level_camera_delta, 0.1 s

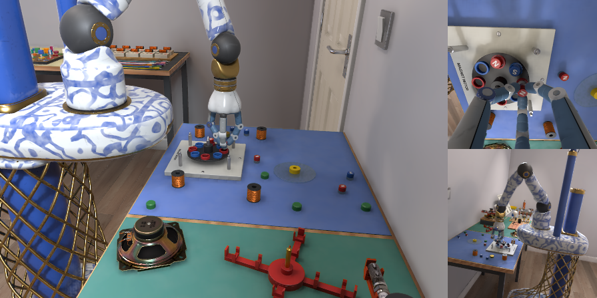R 6 407 892, 0 100 -1, 82 -1 -58, 12, tips 0 -13 146, 12 7 146, -13 8 146. Base. Camera 471, 1 44 90, 100 -1 0

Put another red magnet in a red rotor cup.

R500505501500500500488t500509496i488493493m512493493
